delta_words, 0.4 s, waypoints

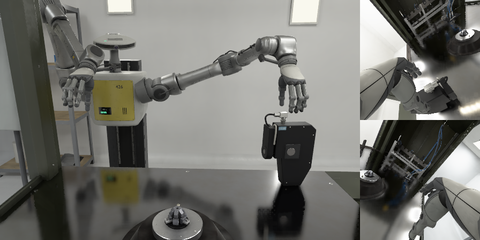R -334 190 872, -2 94 -34, -5 -34 -94, 104, tips 9 -10 133, 25 112 135, 7 113 135, -11 113 131. L 384 205 922, -2 100 1, -9 -2 100, 81, tips 11 -3 134, 25 -99 135, 6 -100 135, -11 -101 131. Camera 516, 0 27 96, 100 1 0

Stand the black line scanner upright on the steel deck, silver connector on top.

R right 0 tipaway 0t500500500i500500500m500500500r500500500 L right 29 down 4 near 10 tipnear 1 ccw 1 tipright 1 open 1t500501500i500499500m500500500r500500500
